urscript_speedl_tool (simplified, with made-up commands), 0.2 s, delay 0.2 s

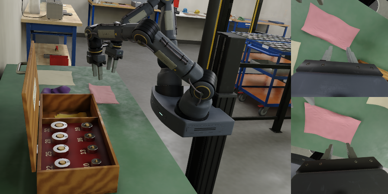R -131 489 1599, -8 99 -7, -61 0 80, 43. L -183 488 1454, 13 99 9, 60 0 -80, 45. Base. Camera 616, 5 37 93, 99 -12 0

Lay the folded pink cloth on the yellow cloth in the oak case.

right: speedl(in_tool([0.014, -0.071, 0.009, -0.05, 0.04, 0.45]), a=5)
right: rq_move(147)
left: speedl(in_tool([0.016, -0.072, 0.009, -0.08, 0.01, 0.46]), a=5)
left: rq_move(143)
set_base([0.000, 0.000, 0.00])
